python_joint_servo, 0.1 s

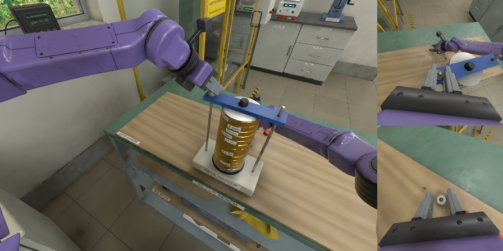R joints 95 21 60 57 91 29 8, 770 -130 883, 65 28 -71, 41 -91 0, 37. L joints 136 36 69 100 100 56 1, 550 17 1185, 49 -51 -70, -72 -69 0, 20. Torso joints 713. Base. Camera 131 14 1434, 71 12 -69, 17 -99 0
right.servo_j([1.661, 0.368, 1.041, 0.995, 1.597, 0.508, 0.140])
right.gripper.move(0.037)
left.servo_j([2.373, 0.629, 1.206, 1.754, 1.751, 0.983, 0.024])
left.gripper.move(0.020)
torso.move(0.713)
base.move(0.000, 0.000, 0.000)

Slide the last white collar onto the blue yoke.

right.servo_j([1.661, 0.368, 1.042, 0.993, 1.598, 0.509, 0.138])
right.gripper.move(0.000)
left.servo_j([2.372, 0.628, 1.205, 1.753, 1.749, 0.983, 0.025])
left.gripper.move(0.000)
